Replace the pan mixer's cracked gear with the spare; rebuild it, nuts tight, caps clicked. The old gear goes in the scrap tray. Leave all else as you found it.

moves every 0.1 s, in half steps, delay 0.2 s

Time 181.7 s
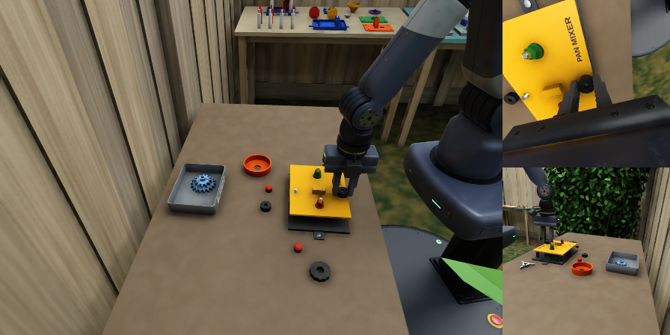C540 R549643391500600500599500485025e585509399

R500500500500604500500
R500498500500606500500
R500498500500604500500
R500498500502604499500
R500498500502606499500
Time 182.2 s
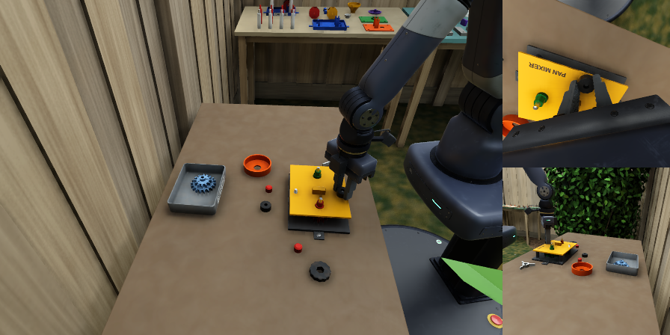C540 R549643391500600500542500409025e585509399

R500498500500606500500
R500498500500606500500
R500498500502604499500
R500500500502604499500
R501500502502606499500
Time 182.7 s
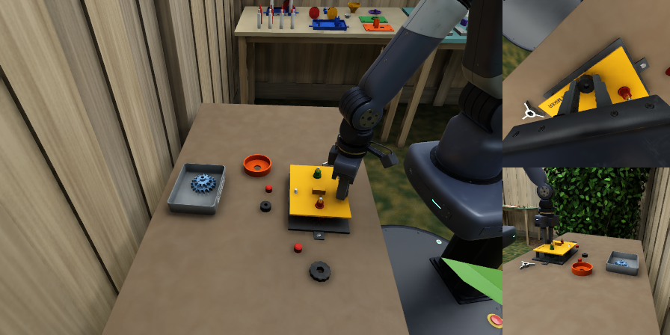C540 R549643391500600500448500415025e585509399

R501500502502606499500
R501500502502604499500
R501500502502606499500
R501500502502606499500
R501500502502604499500
